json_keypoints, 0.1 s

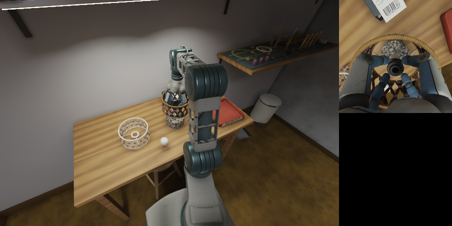R 590 -87 174, 1 0 -100, -94 -35 0, 48, tips 0 -34 158, 34 0 157, 0 34 157, -34 0 157. Base. Head -18 45. Camera 17 138 698, 67 -22 -71, -31 -95 0
{"arm": {"points": [589.4, -87.3, 294.3, 622.2, -75.6, 174.5, 558.0, -99.4, 174.1], "thumb": [0.0, -33.6, 157.5], "index": [33.6, 0.0, 157.4], "middle": [0.0, 33.8, 157.4], "ring": [-33.6, 0.0, 157.0]}, "base": [0.0, 0.0, 0.000], "head": [-0.313, 0.785]}

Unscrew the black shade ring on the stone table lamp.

{"arm": {"points": [589.5, -87.3, 294.2, 619.6, -76.3, 174.3, 560.7, -98.7, 174.0], "thumb": [0.0, -28.6, 157.5], "index": [28.6, 0.0, 157.4], "middle": [0.0, 28.8, 157.4], "ring": [-29.6, 0.0, 157.0]}}
